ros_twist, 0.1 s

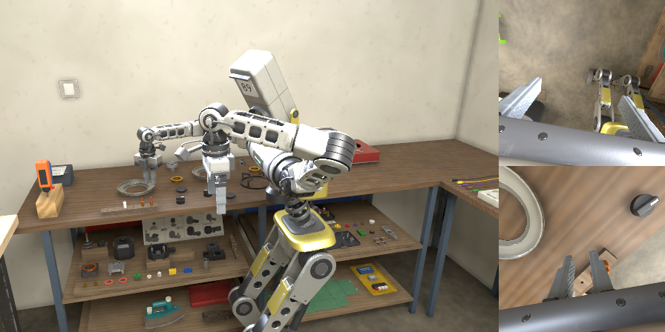R 470 -415 96, 0 0 -100, -81 59 1, 22. L 321 346 344, 0 0 -100, 0 -100 0, 110. Base. Camera 488 1279 789, -24 -90 -35, -97 26 1

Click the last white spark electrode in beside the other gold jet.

right_twist: {linear: {x: 0.194, y: 0.122, z: -0.028}, angular: {x: 0.04, y: -0.02, z: 0.31}}
right_gripper: {position: 0.022}
left_twist: {linear: {x: 0.000, y: 0.000, z: 0.000}, angular: {x: 0.00, y: 0.00, z: 0.00}}
left_gripper: {position: 0.110}
cmd_vel: {linear: {x: 0.000, y: 0.000}, angular: {z: 0.00}}
